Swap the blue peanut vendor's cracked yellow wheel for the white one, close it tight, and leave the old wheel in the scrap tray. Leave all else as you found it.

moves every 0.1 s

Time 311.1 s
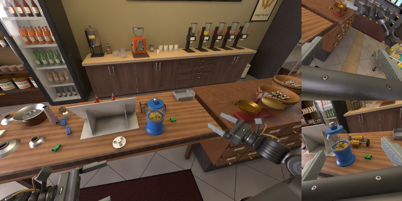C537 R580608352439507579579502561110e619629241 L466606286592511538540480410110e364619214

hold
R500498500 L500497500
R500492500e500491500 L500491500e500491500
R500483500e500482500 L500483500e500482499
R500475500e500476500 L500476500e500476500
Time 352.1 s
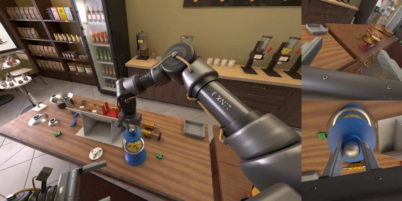C537 R473637357500600500403500526037e523534338 L466606286592511538540480410110e349591226

hold
hold
hold
R500500500500522500500
R500500500500544500500
R500500500500556500500
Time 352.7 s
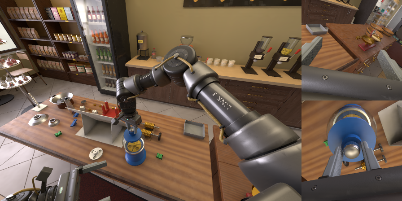C537 R473637357500600500420500560037e524536339 L466606286592511538540480410110e349591226

R500500500500557500500
R501500500500558500500
R500500500500558500500
R500500499500557500500
R500500499500557500500
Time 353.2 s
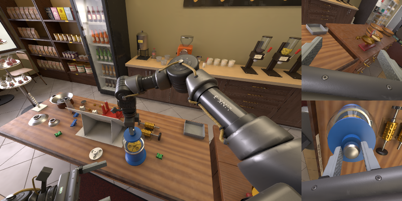C537 R473637357500600499508501600037e527543342 L466606286592511538540480410110e349591226

R501500500500557500500
R500500500500557500500e501505501
R500500500500557499500e500500500
R500500500500557499500e498497499
R500500500500558500500
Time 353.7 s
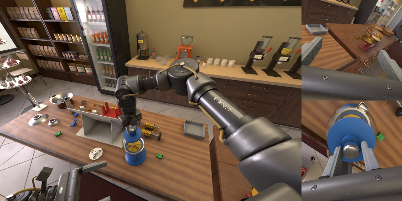C537 R473638357500600500587500549037e528546342 L466606286592511538540480410110e349591226

R500500500501558500500e500500500
R500500500500558500500e500499500
R500499500500557500500e498497499
R500500499500557500500e498498499
R500500499500558500500
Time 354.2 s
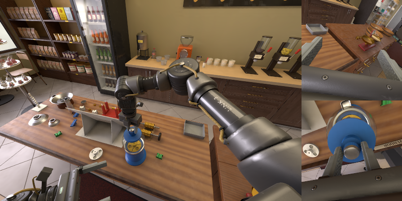C537 R473638357500600500588500453037e528546342 L466606286592511538540480410110e349591226

R500499500500558500500e500500500
R501500500500557500500e500500500
R501500500500557500500e500499500
R500500500500557500500e500500500
R500500500500557500500e500500500
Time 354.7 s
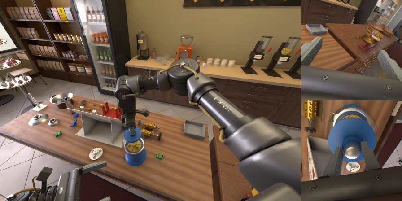C537 R473638357500600500508500400037e528546343 L466606286592511538540480410110e349591226

R500500500500557500500e500500500
R500500500500557500500e500500500
R500500500500557500500e498498499
R500500499500557500500
R500499500500553500475e501506501
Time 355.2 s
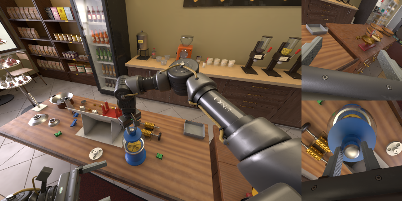C537 R473637357500600500427500432037e528547342 L466606286592511538540480410110e349591226

R501500500500535500500
R501500500500512500500
R501500500500481500500
R501500500500458500500
R501500500500445500500
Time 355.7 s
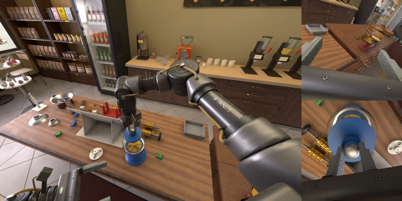C537 R473638357500600500431500427028e528547343 L466606286592511538540480410110e349591226

R501500500500442500500e497485497
R501500500500443500500
R501500500499442500500
R501500500499442500500e494485495
R501500500500442500500
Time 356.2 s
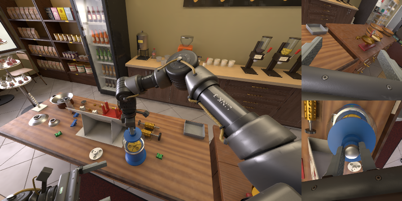C537 R473638357500600500524500403028e526540341 L466606286592511538540480410110e349591226

R501500500500443500500
R501500500500443499500e497493497
R501500500500443500500e498498499
R501500500500443500500
R501500500500443500500e498499499
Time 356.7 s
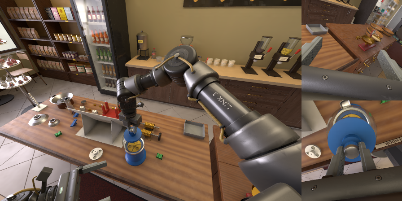C537 R473638357500600500594500467028e525536339 L466606286592511538540480410110e349591226

R501500500500442500500e500500500
R501500501500442500500e500500500
R501499501500442500500e500500500
R501499501500443500500e499501500
R501499501500443500500e500500500
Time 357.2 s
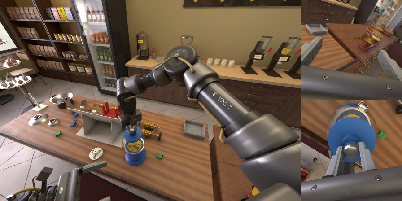C537 R473637357500600499579500561028e525536339 L466606286592511538540480410110e349591226

R501499500501442500500e500500500
R500499500501443500500e500500500
R500499500500443500500e500500500
R500499500500442500500e500500500
R500499500500442500500e500500500
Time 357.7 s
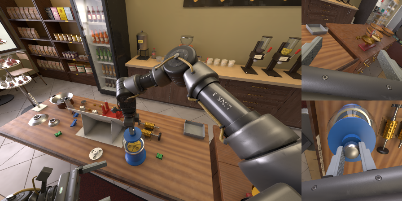C537 R473637357500600500491500600028e524536339 L466606286592511538540480410110e349591226

R500499500500443500500e501499500
R500499500500442500500e501499500
R500499500500443500500
R500499500500443500500
R500499500500446500510
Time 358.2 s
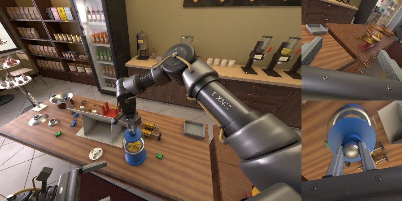C537 R473637357500600500412500548028e523535338 L466606286592511538540480410110e349591226

R501499500500464500509
R501499500500484500500
hold
hold
R500501500500500500500
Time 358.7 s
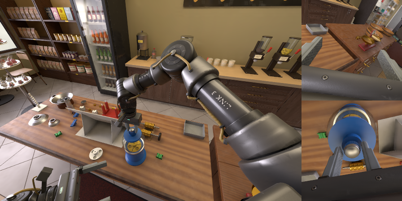C537 R473637357500600500404500526037e522532337 L466606286592511538540480410110e349591226

hold
hold
hold
R500499500500522500500
R500499500500544500500
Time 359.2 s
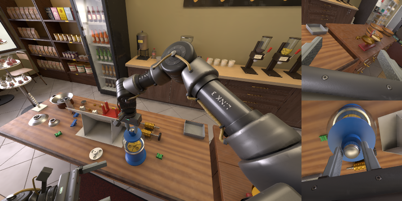C537 R473637357500600500410500543037e522533338 L466606286592511538540480410110e349591226

R501500500500556500500
R501500500500558500500
R500500500500557500500
R500500500500557500500
R500500500500558500500
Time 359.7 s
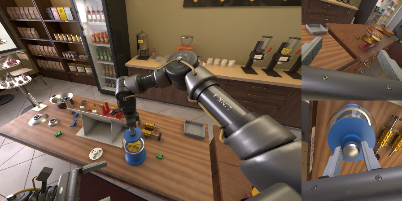C537 R473637357500600500477500597037e526540341 L466606286592511538540480410110e349591226

R500500500500557500500
R500500500500557500500
R501500500500557500500
R501500500501558500500e501505501
R500500500500557499500
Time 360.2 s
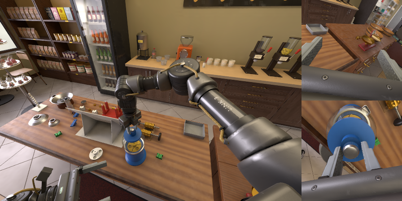C537 R473637357500600500576500564037e528546342 L466606286592511538540480410110e349591225

R500500499500557500500e497500499
R499500499500557500500e498497499
R500500499500557500500e501497500
R500500500500557500500e500500500
R501500500500557500500e502502501
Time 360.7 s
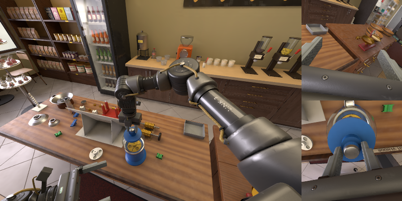C537 R473637357500600500598500480037e528546342 L466606286592511538540480410110e349591226

R500499500500557500500e500500500
R500500500500557500500e500501500
R500500500500557500500e500500500
R500500500500557500500e500500500
R501500500500558500500e500500500
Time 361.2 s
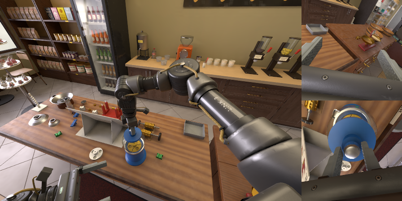C537 R473637357500600500528500404037e528546343 L466606286592511538540480410110e349591226

R501500500500557500500e498498499
R500499500500557500500e500499500
R500499500500558500500e500500500
R500500500500558500500e499503500
R500500500500557500500e502503501
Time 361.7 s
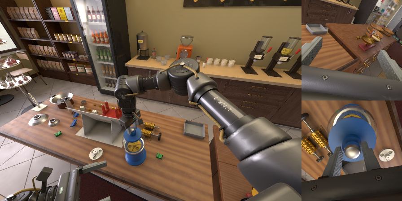C537 R473637357500600500434500424037e528546342 L466606286592511538540480410110e349591226

R500500499500553500475e500500500
R501500499500536500500
R500500500500512500500
R501500500500481500500
R501499500500458500500
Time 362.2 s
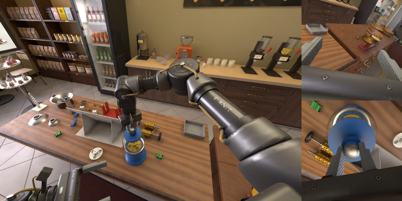C537 R473637357500600500419500441028e528546343 L466606286592511538540480410110e349591226

R500499500500446500500e497486497
R500499500500443500500
R500499500500442500500
R500499500500442500500e495484495
R501499500500442500500
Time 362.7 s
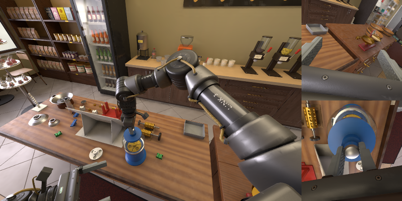C537 R473637357500600500504500400028e526540341 L466606286592511538540480410110e349591226

R501499500500443500500
R501499500500442500500
R501498500500442500500e498497499
R501498500500443500500
R501498500500443500500e499500500
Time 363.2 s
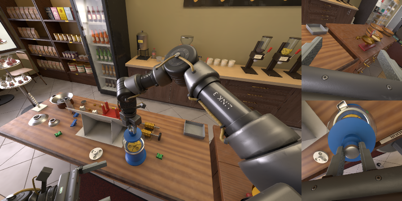C537 R473637356499600500586500450028e525536339 L466606286592511538540480410110e349591225

R501498500500442499500e500501500
R501498500500443500500
R501498500500443500500e500499500
R501498500500443500500e499498499
R501498500500442500500e500500500
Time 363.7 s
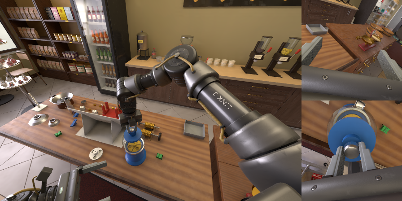C537 R473637357500600499593500536028e525536339 L466606286592511538540480410110e349591226

R501498500501443500500e500500500
R501497500500443500500e500499500
R501497500500442500500e498498499
R501497500501443500500e499497499
R501497500500443500500e501499500
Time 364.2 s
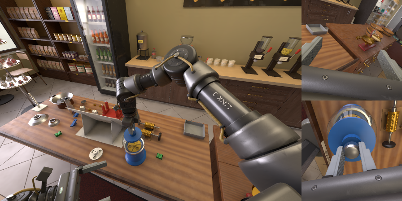C537 R473637356500600500511500599029e525536339 L466606286592511538540480410110e349591225

R501497500500442500500e501499500
R501497500500443500500e501498500
R501497500500442500500
R501497500500443500500e500497499
R501499500500442500500
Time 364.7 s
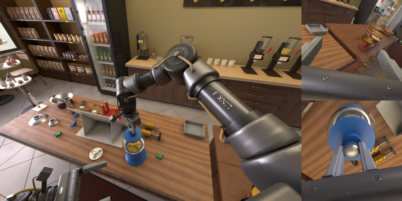C537 R473636357500600500422500563028e524534339 L466606286592511538540480410110e349591226

R500500500500446500500
R500500500500465500500
R500500500500485500500
hold
hold
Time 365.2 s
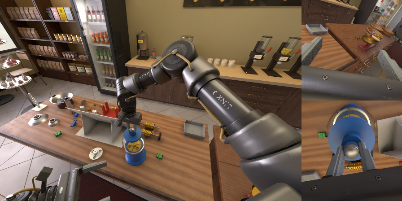C537 R473636357500600500403500526028e523532338 L466606286592511538540480410110e349591226

R501489500500503500500
R503477499500507500500
R509469497500513500500
R518472494500517500500
R528488491500519500500
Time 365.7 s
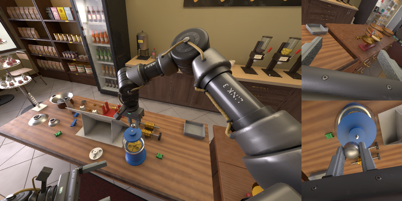C537 R478625355500600500410500544028e529525338 L466606286592511538540480410110e349591226

R535506489500520500500
R537520489499520500500
R536525490499521500500
R535527489500521500500
R534525488500521500500
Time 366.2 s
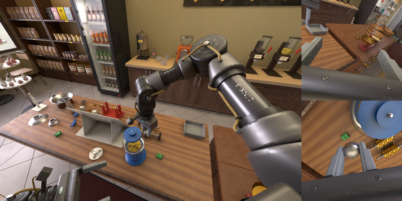C537 R495636350500600500431500573028e545530343 L466606286592511538540480410110e349591225

R535526488500520499500
R534526489500520499500
R533528490500520500500
R531529490500521500500e529528506
R530531491500521500500e531537505
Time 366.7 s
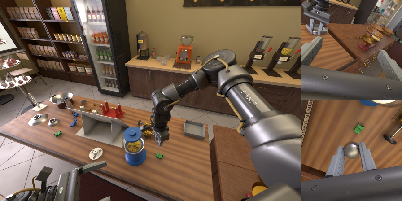C537 R512649344500600500461500592028e559541347 L466606286592511538540480410110e349591226

R528532491500520500500
R527535492500520500500e527540501
R524536493500521500500e524538499
R521539493500521500500e519539497
R519540494500521500500e515535496
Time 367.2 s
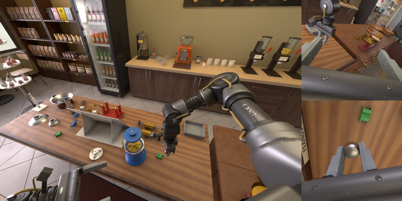C537 R524669341500600500497500600028e572561347 L466607286592511538540480410110e349592226

R515540495500520500500e511531496
R513542496501520500500
R510542497501520500500
R509543497500521500500
R506541498500520501500
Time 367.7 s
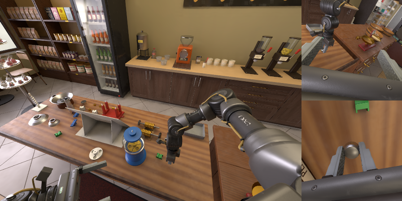C537 R530690339501600499532500595028e575577344 L466606286592511538540480410110e349591226

R503537499501517501500
R501529499501512500500
R500520499500507500500
R500515500
R500513500
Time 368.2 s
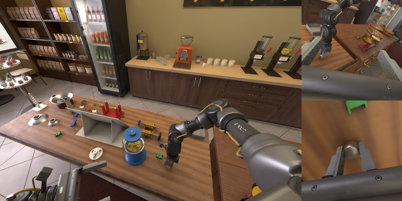C537 R530702339500600500546500589028e575588341 L466606286592511538540480410110e349591226

hold
hold
R500500500
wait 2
R500500500500500500517
hold
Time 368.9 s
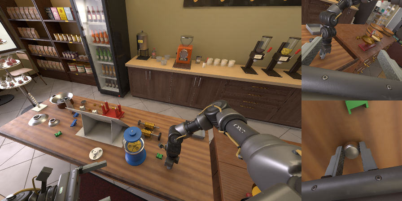C537 R530703339500600500546500589038e574590341 L466606286592511538540480410110e349591226

hold
hold
R500492500
R500478500
R499463501501502501500e510473507
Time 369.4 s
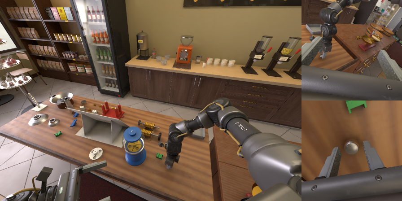C537 R530698339500600500546500589045e575587342 L466606286592511538540480410110e349591226

R497452501502504503500e514467507
R494446502503506504500e515464506
R489445503504506504500
R484445505504507505514
R480447507503507505500
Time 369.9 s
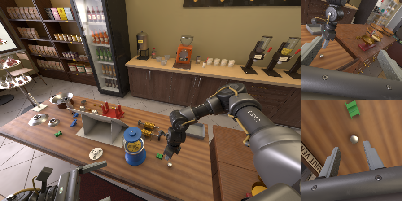C537 R525671341492599507555499583045e581570345 L466606286592511538540480410110e349591226

R474450509503507504500
R469453510503506504500
R464456511504506504500
R461459512504506504500e473471505 Le500500500
R456462513504507505500e469472504
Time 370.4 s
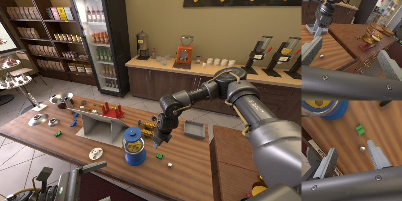C537 R508648346486598514564498577059e573556347 L466606286592511538540480410110e349591226

R454467514504507505500
R453470514504506505500
R451471515503506504500
R451472515503506505500
R452473514504506505500
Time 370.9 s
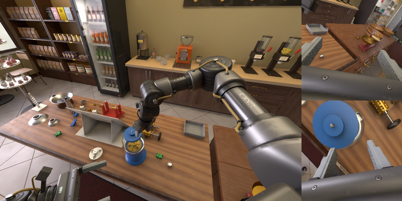C537 R484633353480596522573500569059e556546347 L466606286592511538540480410110e349591226

R458476513504506504500
R467481510503505503500
R480488506502503502500
R491494503
hold
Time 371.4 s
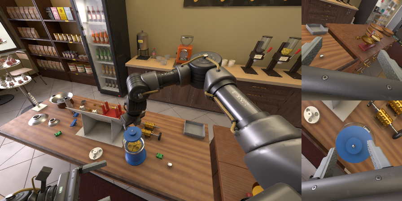C537 R472626357478594527577500564059e545542346 L466606286592511538540480410110e349591226

hold
hold
R500514500
R500526500
R501531500
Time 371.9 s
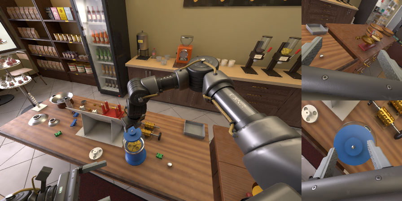C537 R472632357478594527577500564059e544545347 L466606286592511538540480410110e349591226

R501527501
R501523500e498514501
R500518499e500509500
R500511499
hold
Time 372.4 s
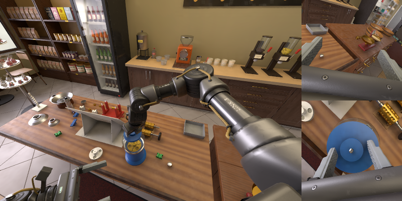C537 R472641357478594527577500564059e543552347 L466606286592511538540480410110e348591226

hold
R501500501500500500476
R501500500
hold
hold
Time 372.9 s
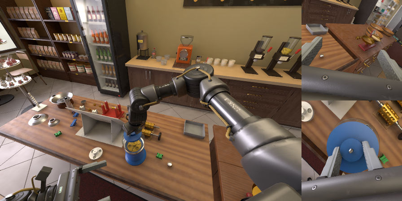C537 R473641357478594527577500564042e543552347 L466605286592511538540480410110e348591226

hold
hold
R500499500500500500493
R500499500500500500504
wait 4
R500500500
R500498500
R500491500
R501480500
R502467500500501500500
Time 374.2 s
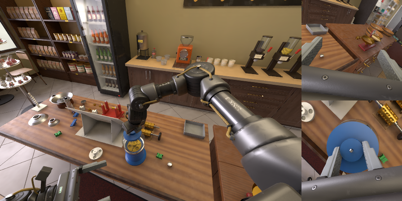C537 R473638357478594527577500564041e544550346 L466605286592511538540480410110e349591226

R504457500500503500500
R517459501500505500500
R531467501500506500500
R546488502500507500500
R554506503500507500500e544500502
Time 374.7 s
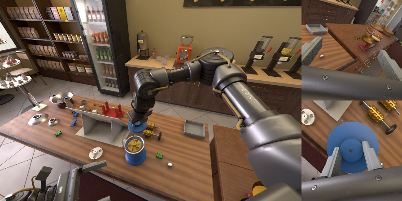C537 R484622358480594529582500558041e555539347 L466605286592511538540480410110e349591226

R558519504499508500500
R557521503500508500500
R557523502500508500500
R556522502500507500500
R556521503500507500500
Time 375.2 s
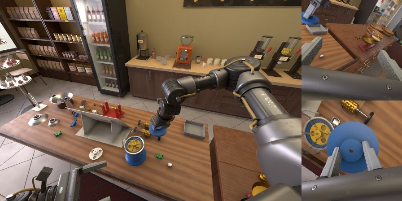C537 R512633359484594531589500546041e580546345 L466606286592511538540480410110e349591226

R556521503500508499500e547514488
R556521503500508499500e548514484
R555521502500508500500e548513481
R555522502500508500500
R555522502500508500500
